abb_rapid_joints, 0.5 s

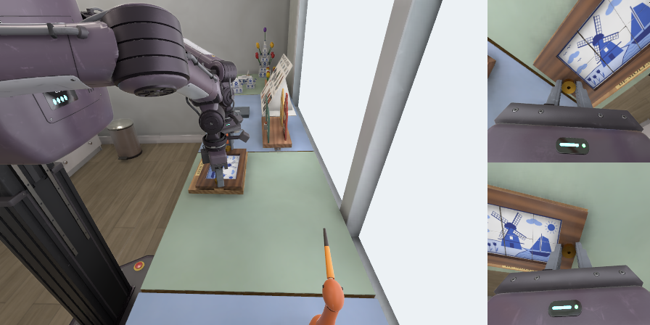R joints 91 -19 -116 76 -65 7 -11, 370 151 44, 0 0 -100, 28 -96 0, 27. L joints 82 78 -105 112 -69 -11 -111, 370 362 44, 0 0 -100, -81 -59 0, 26. Torso joints 711. Base. Camera 494 -423 482, -6 84 -54, 100 5 -4
T_ROB_R: MoveAbsJ [90.7,-18.6,-115.7,75.7,-65.0,6.7,-10.7], vmax, fine, tool0;
T_ROB_R: g_MoveTo 26.9;
T_ROB_L: MoveAbsJ [81.6,77.8,-105.2,112.5,-68.8,-10.6,-110.8], vmax, fine, tool0;
T_ROB_L: g_MoveTo 26.4;
Set_torso [710.6];
Set_base [0.0,0.0,0.0];

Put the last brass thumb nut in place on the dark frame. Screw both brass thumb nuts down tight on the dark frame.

T_ROB_R: MoveAbsJ [81.4,-15.6,-105.5,72.6,-75.2,-4.4,44.0], vmax, fine, tool0;
T_ROB_R: g_MoveTo 17.9;
T_ROB_L: MoveAbsJ [81.5,77.9,-105.1,112.6,-68.7,-10.6,-130.5], vmax, fine, tool0;
T_ROB_L: g_MoveTo 16.3;
Set_base [-0.3,0.2,0.0];
